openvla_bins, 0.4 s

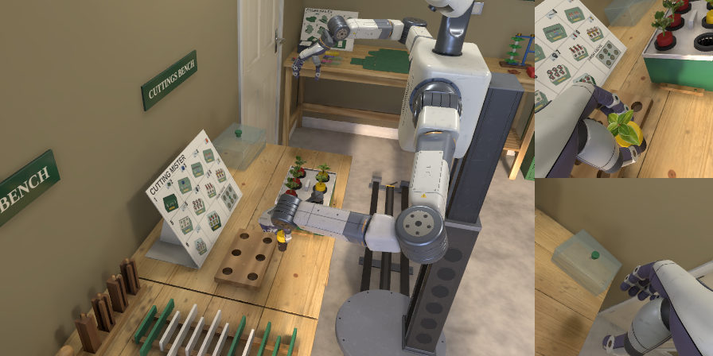R 159 -410 1731, -2 84 54, -96 -16 21, 65, tips 15 7 125, 21 87 125, 4 87 125, -12 88 122, -27 88 109. L 44 165 1269, 17 73 67, 51 51 -69, 28, tips 15 -23 125, 24 -66 126, 6 -67 125, -10 -41 57, -22 -41 51. Base. Camera 1771, 2 -84 -54

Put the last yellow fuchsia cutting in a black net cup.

128 128 128 128 128 128 173 128 128 128 128 128 128 128 128 128 128 128 128 128 128 128 164 81 173 129 130 129 37 128 128 128 128 128 128 128 128 128 128 128 128 128 128 128 128 128 128
